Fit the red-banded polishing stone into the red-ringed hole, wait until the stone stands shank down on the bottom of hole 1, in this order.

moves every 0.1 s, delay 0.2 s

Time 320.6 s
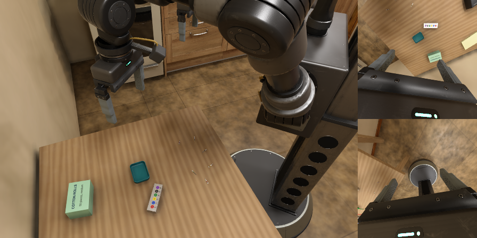C546 R506618470500600500540500592110e566540502 L469603357500600500460500408110e529540335

hold
R500498500 L500498500
R500492500e500492500 L500492500e500492500
R500484500e500484500 L500484500e500484500
R501476500e500477500 L501476500e500477501
R501471500e502475498 L501471500e501474504
R500471500e502475498 L501471500e501474504
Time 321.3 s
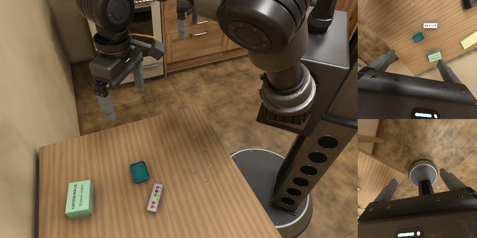C546 R506615470500600500540500592110e566537502 L469600357500600500460500408110e529537336

R500475500e501476499 L500474501e501475502
R500478500e500477500 L500478500e500477499
R500477500e500477500 L500477500e500477500
R500478500e500477500 L500478500e499478499
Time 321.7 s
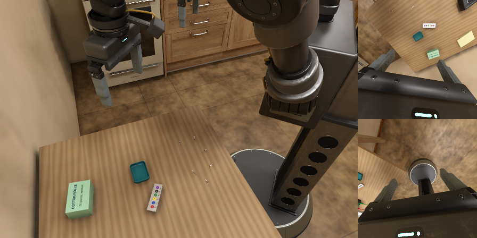C546 R506603470500600500540500592110e567525501 L469588357500600500460500408110e529525337

R501477500e500477500 L500477500e500477500
R501477501e500477500 L500477500e500477500
R500478501e499478501 L500478500e500478499
R500484500e497480503 L500484500e498481494
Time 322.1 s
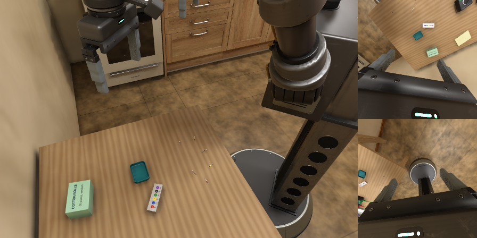C546 R506595470500600500540500592110e567516501 L469580357500600500460500408110e529516337

R500492500e497487503 L500492500e498488494
hold
hold
hold
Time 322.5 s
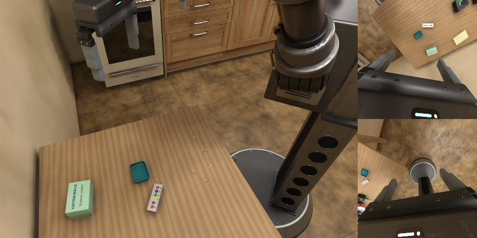C546 R506589470500600500540500592110e566511502 L469574357500600500460500408110e528511335

hold
hold
hold
L500500499500501500500
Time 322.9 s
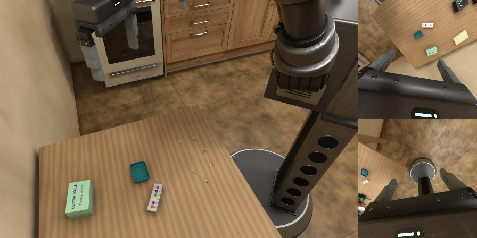C546 R506589470500600500540500592110e566511502 L469574357500600500460500408110e528511335

L500502497500504500500
L499504495500507500500
L498507492500510500500
L498509490500513500500e502502495
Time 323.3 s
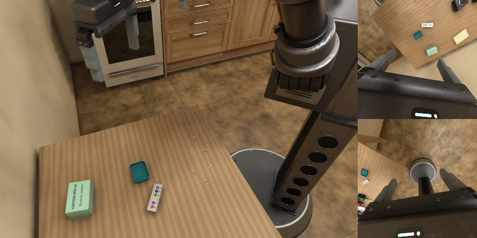C546 R506589470500600500540500592110e566511502 L469575356500600500457500409110e529511335

L498512488500516500500e504502494
L498514486500519501500e505501493
L498516484500522501500
L499518483500525500500
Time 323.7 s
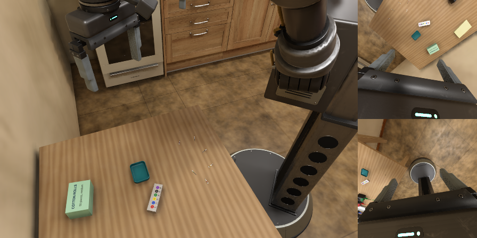C546 R506589470500600500540500592110e566511502 L468579352500600500442500419110e529512333

L500521481500528500500e504505488
L500525480501530500500e505504487
R500500500 L502527479502533501500e507505486
L504528479503534501500e507506484
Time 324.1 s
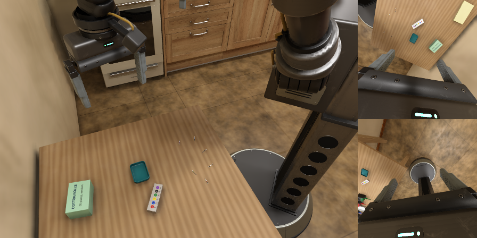C546 R506589470500600500540500592110e566511502 L468587345500600501417500444110e530513329

L507530479503537501500e507507483
L509532480504538501500e507507483
L511534482505539502500e507509483
L513536484507541502500e508510482
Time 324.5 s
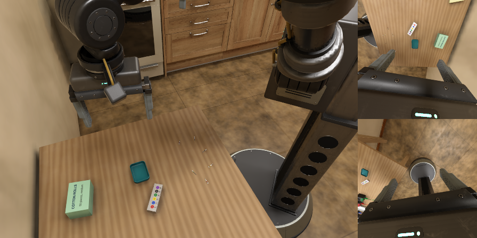C546 R506589470500600500540500592110e566511502 L470600337500600505400501494110e534516321

L516537487508542504500e508510482
L519538489509542505500e509511481
L522538489510541506500e511512480
L525537488510540508500e513512480
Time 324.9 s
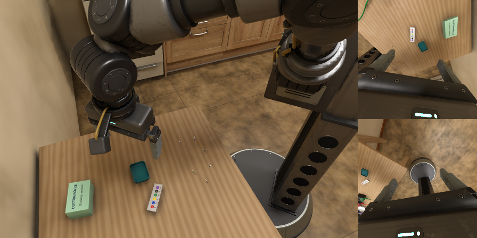C546 R506589470500600500540500592110e566511502 L476614331501599515412494548110e537520314

L527536487511538509500e515512480
L530534489512537511500e516512480
L531533492512536513500e516513481
L532532497513535515500e516513481
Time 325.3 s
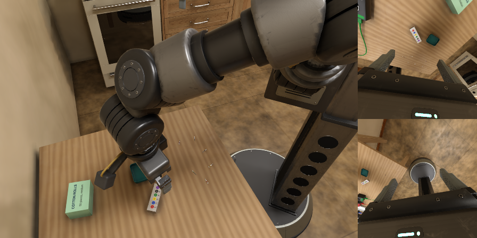C546 R506589470500600500540500592110e566511502 L486628327501596529449476582110e542525307

L532530500512533516500e515514482
L531528504512531518500e514515483
L530525507512529520500e514515484
L529522510512527521500e513515485
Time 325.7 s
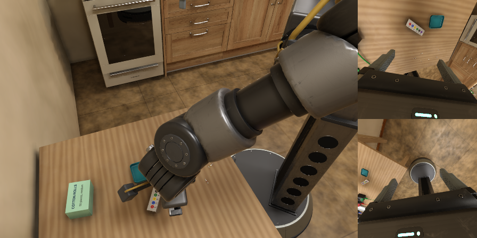C546 R506589470500600500540500592110e566511502 L497639326498591542490458590110e547529301

L527519512510525522500e513515486
L525516514509523523500e512515487
L524514515508521523500e512515488
L522511515507519523500e511515488
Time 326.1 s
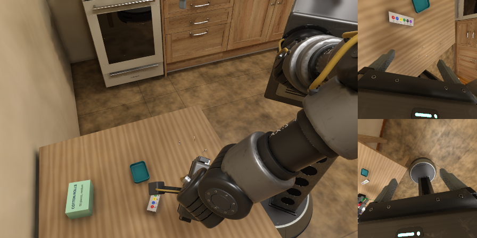C546 R506589470500600500540500592110e566511502 L509648331490581558539450577110e553537294

L519508514506516523500e510513490
L516506514505514523500e509513491
L514505513504512522500e508513492
L512504512503510520500e508512492
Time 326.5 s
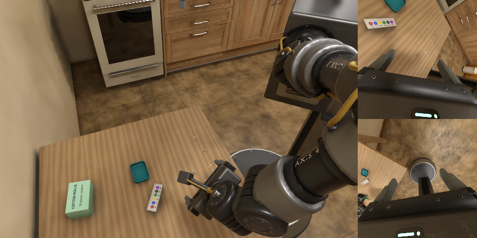C546 R506589470500600500540500592110e566511502 L516652337480571567570462561110e558542291

L511502511502508518500e507511493
L509501511501507517500e506510494
L507501509500506516500e504508495
L506500507500504514500
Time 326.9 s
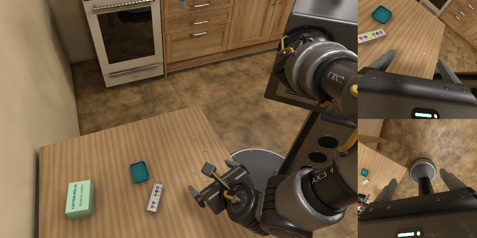C546 R506589470500600500540500592110e566511502 L520653341472564571583478552110e560545288

L505500505500503511500
L504499505499503509500
L503500504499502507500
L502500503499501505500
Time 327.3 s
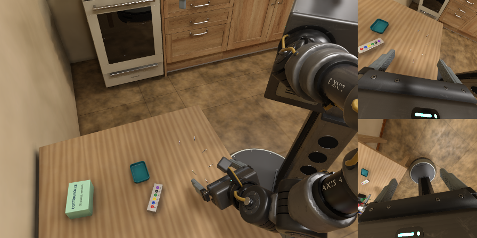C546 R506589470500600500540500592110e566511502 L522653344465559573588495547110e562549286

L501500501500501503500
hold
hold
hold
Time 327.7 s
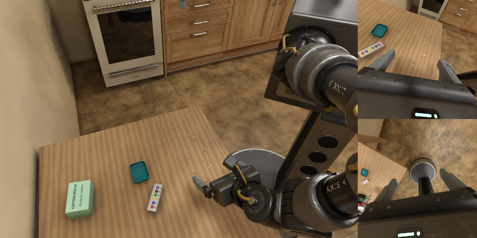C546 R506589470500600500540500592110e566511502 L523653345463557573589500545110e563550286

L499502503500500500460
L498504505500500500460
L496509507500500500460
L495514508500500500460
L495520508500501500460
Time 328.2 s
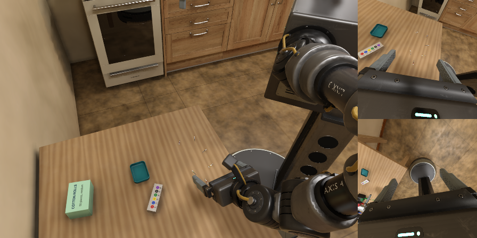C546 R506589470500600500540500592110e566511502 L522654346463557573589500545093e561552285

L496525507500501500460
L497530505500501500460
L498532504500500500470
L499530502
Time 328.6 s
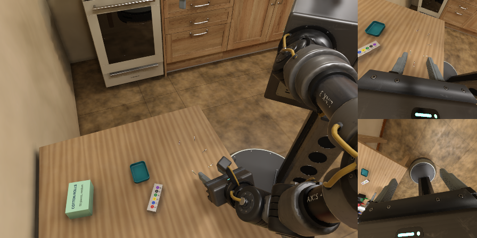C546 R506589470500600500540500592110e566511502 L520661348464557573590500544043e557559283

L500524501
L501514500
hold
hold
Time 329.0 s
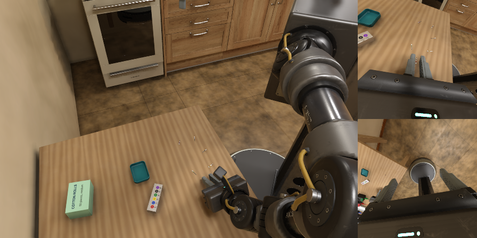C546 R506589470500600500540500592110e566511502 L520672349464557574590500544013e550571281

L500500500
hold
hold
L500501501
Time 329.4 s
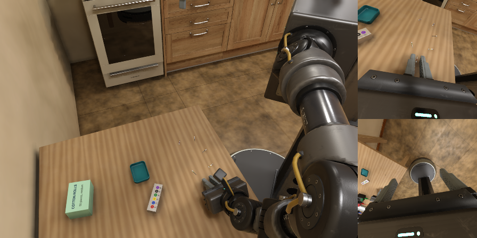C546 R506589470500600500540500592110e566511502 L520674349464557573590500544013e549572281

L500502501
hold
L500501500
L500501500
hold
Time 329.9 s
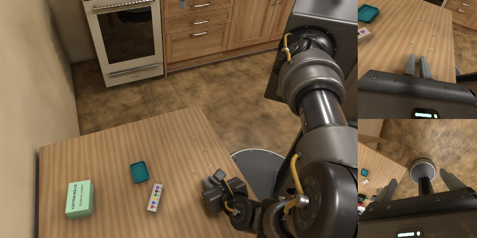C546 R506589470500600500540500592110e566511502 L520674349464557574590500544013e548573281

L501501500
L501501500
L500500500
hold
hold
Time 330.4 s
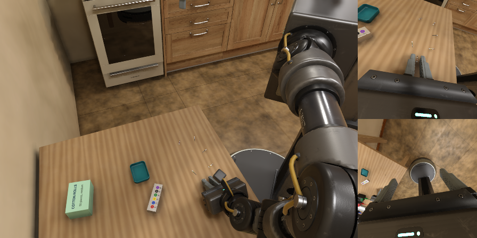C546 R506589470500600500540500592110e566511502 L520675349463557574590500544013e548573281

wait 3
L500500500500500500488
hold
hold
L501500500
hold
hold
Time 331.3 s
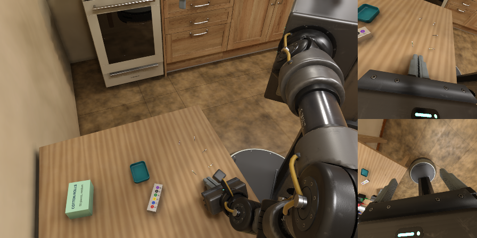C546 R506589470500600500540500592110e566511502 L520675349463557574590500544002e548573281

hold
L500498500498500498500
L499495500495499496500
L497491500492497493500
L494488499489496491500
L491485497487495489500
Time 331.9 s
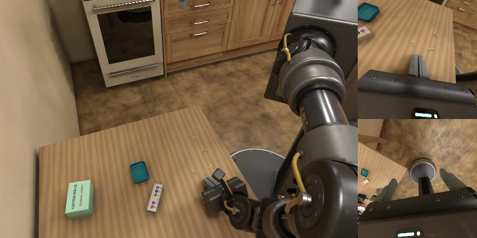C546 R506589470500600500540500592110e566511502 L520674349465561571589498545001e550569282

L487485495485495488500
L484486493484495487500
L481488491484495487500
L478489490485495487500
